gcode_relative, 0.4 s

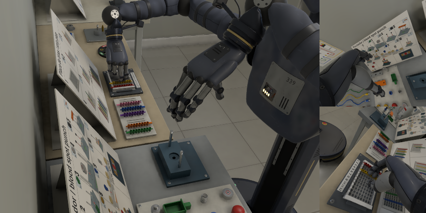R 407 -476 39, -1 -5 -100, 21 98 -5, 12, tips 15 34 124, 24 60 125, 7 60 125, -10 39 64, -21 39 58. L 495 82 335, 0 0 -100, -100 0 0, 96, tips 15 12 123, 21 -106 124, 4 -106 125, -13 -107 122, -28 -104 102. Camera 858 502 742, -43 -66 -61, -87 49 8

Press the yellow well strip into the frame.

T1 G91 G1 X-0.3 Y-0.6 Z-10.4 A0.0 B0.0 C0.0 S12.8
T1 M100 (thumb) 0.0 -1.5 0.1
T1 M100 (ring) 0.1 0.9 0.9
T1 M100 (little) 0.2 0.4 1.2
